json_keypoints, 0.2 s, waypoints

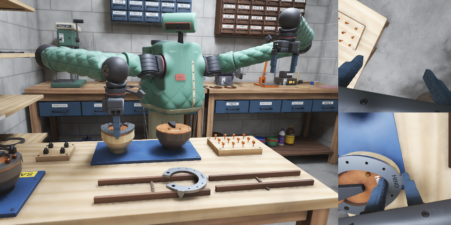R 689 -573 933, 0 0 -100, 96 -28 0, 30. L 734 147 1141, 0 0 -100, 0 100 0, 110. Base. Camera 1479 -758 1198, -87 42 -24, 43 90 2
{"right": {"points": [688.8, -572.9, 1053.3, 664.8, -566.0, 933.4, 712.4, -579.9, 933.3]}, "left": {"points": [734.5, 146.8, 1260.9, 734.3, 212.1, 1141.1, 734.3, 82.1, 1140.7]}, "base": [0.0, 0.0, 0.000]}

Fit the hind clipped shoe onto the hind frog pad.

{"right": {"points": [689.4, -573.4, 1054.0, 659.7, -564.4, 934.0, 718.8, -581.6, 933.9]}, "left": {"points": [734.1, 147.1, 1260.9, 734.0, 212.3, 1141.0, 734.1, 82.3, 1140.8]}, "base": [-0.1, 0.0, -0.001]}
